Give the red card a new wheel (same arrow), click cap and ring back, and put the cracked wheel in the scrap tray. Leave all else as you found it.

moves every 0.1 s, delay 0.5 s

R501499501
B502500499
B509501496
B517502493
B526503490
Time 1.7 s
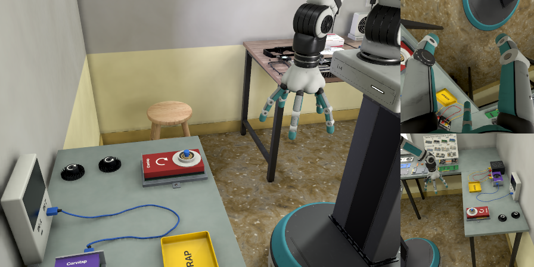C531 R562614452500600500526500403158t500410647i585472647m553573647r447573647l415472647e622484500

B533504486
B540504483
B545504481
B549505480
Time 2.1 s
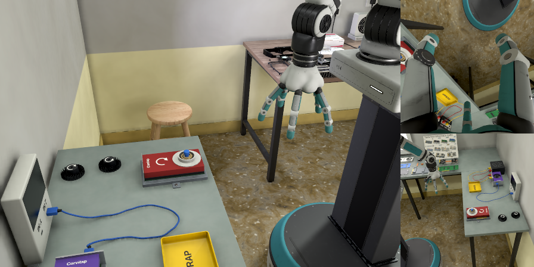C531 R560614452500600500525500403158t500410647i585472647m553573647r447573647l415472647e620484499

B551505479
B551505478
B551505478
B549505479
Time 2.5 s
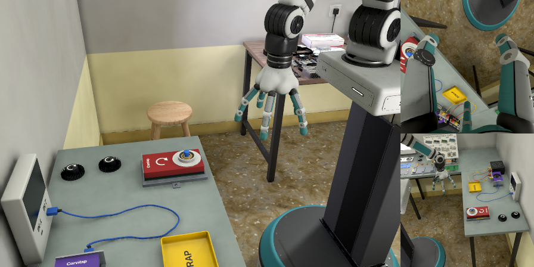C531 R542614450500600500520500402158t500410647i585472647m553573647r447573647l415472647e607484496

B546504481
B541504483
B535504485
B528503488
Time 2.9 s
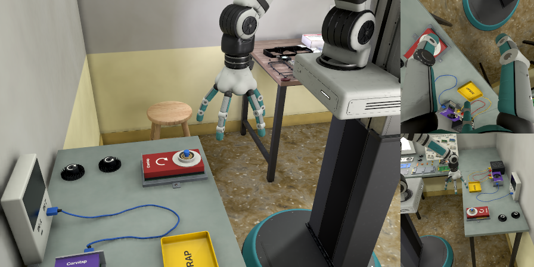C531 R513614451500600500513500401158t500410647i585472647m553573647r447573647l415472647e579484491

B521502491
B512501495
R501499502
hold
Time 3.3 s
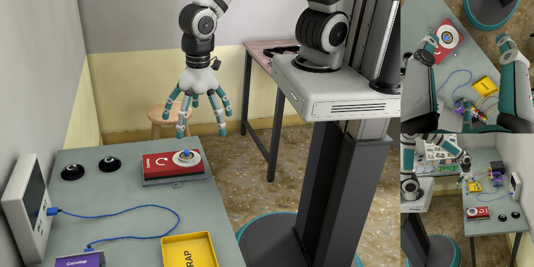C531 R492614452500600500508500400158t500410647i585472647m553573647r447573647l415472647e560484489

hold
hold
hold
hold
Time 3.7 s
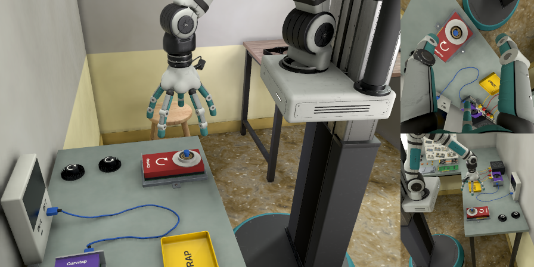C531 R486614453500600500506500400158t500410647i585472647m553573647r447573647l415472647e554484489

hold
hold
R501503505500501500500t500502500i498501500m499498500r501498500l502501500
R501508510500502500500t500506500i494502500m497495500r503495500l506502500
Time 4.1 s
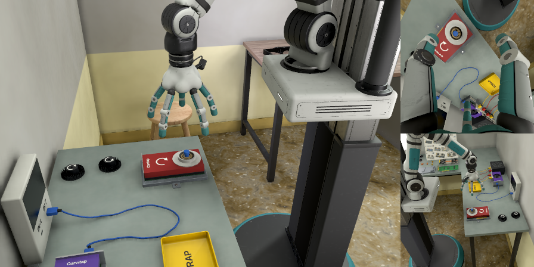C531 R486614453500600500506500400158t500410647i585472647m553573647r447573647l415472647e554484489

R502516518500504500500t500509500i492503500m495493500r505493500l508503500
R502523524500505500500t500510500i490503500m494492500r506492500l510503500
R502529529500505500500t500509500i490503500m494492500r506492500l510503500
R502534531500506500500t500507500i490503500m493491500r507491500l510503500
R502538529500506501500t500506500i490503500m494491500r506491500l510503500
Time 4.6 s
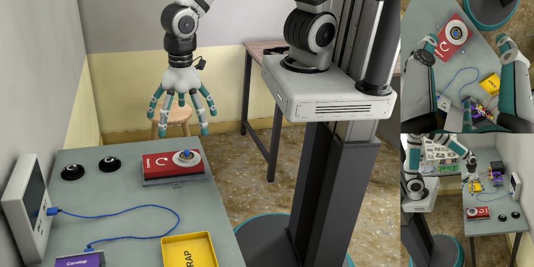C531 R486615454500600500506500400158t500411647i585472647m553572647r447572647l415472647e554484489

R502539526500506501500t500506500i490503500m494491500r506491500l510503500
R502538520500505500500t500506500i490503500m494491500r506491500l510503500
R502534513500505500500t500507500i490504500m493491500r507491500l510504500
R501525507500504501500t500508500i496501500m497497500r503497500l504501500
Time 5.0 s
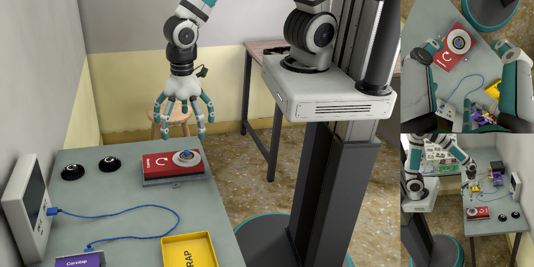C531 R487624463501600500499500400140t500422647i574476647m546563647r454563647l426476647e549486489

R501515503500503501500t500508500i496501500m497497500r503497500l504501500
R501506502t500509500i497501500m498498500r502498500l503501500
Ri485505498m491487498r509487498l515505498
Rt500497500i499500500m500499500r500499500l501500500
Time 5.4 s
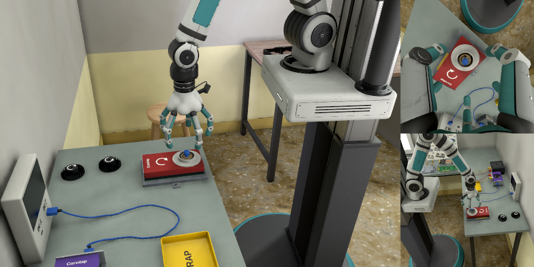C531 R487642474501600500490500400118t500430647i562480647m539552647r461552647l438480647e536491489

Rt500498500i501500500m501501500r499501500l499500500
Rt500501499i503499500m502503500r498503500l497499500
Ri503499500m502502500r498502500l497499500
Rt500503500
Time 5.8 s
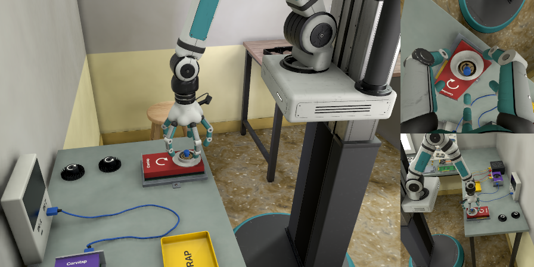C531 R487650475500600500486500401103t500440647i556482647m534548647r466548647l444482647e530495488

R502498502
Rr500501500
Rm500501500
hold
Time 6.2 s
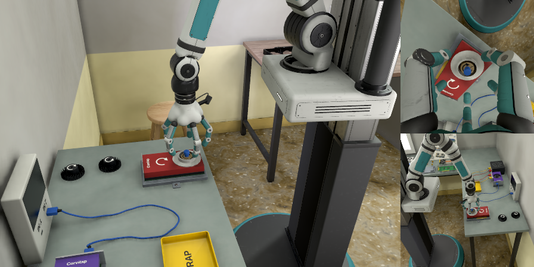C531 R487650476500600500486500401098t500440647i553483647m533545647r467545647l447483647e530495488

hold
R500508500t500503500i497501500m498497500r502497500l503501500
R500516500t500507500i493502500m496494500r504494500l507502500
R500519500t500510500i490503500m494492500r506492500l510503500
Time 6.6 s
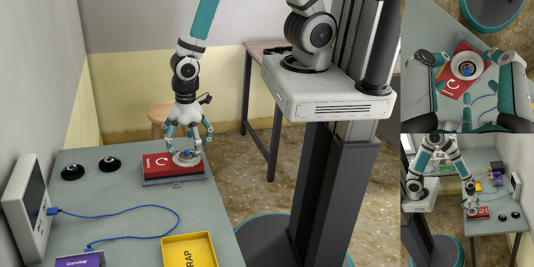C531 R488649476500600500486500401097t500443647i554482647m534545647r466545647l446482647e530495488

R500517501t500511500i489504500m493491500r507491500l511504500
R501512501t500511500i489504500m493490500r507490500l511504500
R501506501t500512500i489504500m493490500r507490500l511504500
R501502501t500512500i488504500m493490500r507490500l512504500
Rt500512500i488504500m493490500r507490500l512504500
